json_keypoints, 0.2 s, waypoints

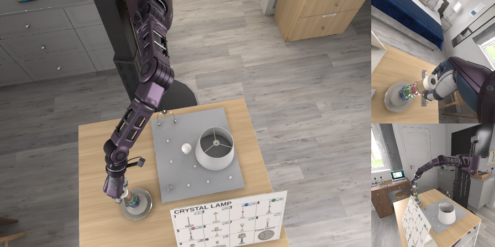R 54 -771 278, 0 0 -100, -12 -99 0, 29, tips 12 11 104, 13 68 105, 5 37 62, -9 33 54, -18 32 49. Base. Camera 324 -924 1248, -8 42 -91, 99 12 -3
{"arm": {"points": [53.5, -771.3, 397.9, 56.7, -746.7, 278.0, 50.6, -795.3, 277.8], "thumb": [12.5, 10.7, 104.4], "index": [12.8, 67.7, 105.3], "middle": [5.2, 36.8, 62.1], "ring": [-8.5, 32.9, 54.1], "little": [-17.9, 32.3, 48.9]}, "base": [0.0, 0.0, 0.000]}

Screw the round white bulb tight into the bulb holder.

{"arm": {"points": [52.8, -771.5, 397.9, 56.0, -746.9, 277.9, 50.0, -795.5, 277.8], "thumb": [12.3, 10.4, 104.2], "index": [12.9, 68.3, 105.6], "middle": [5.2, 36.9, 62.3], "ring": [-8.5, 34.0, 55.1], "little": [-17.5, 32.4, 49.1]}, "base": [-0.1, 0.0, 0.000]}
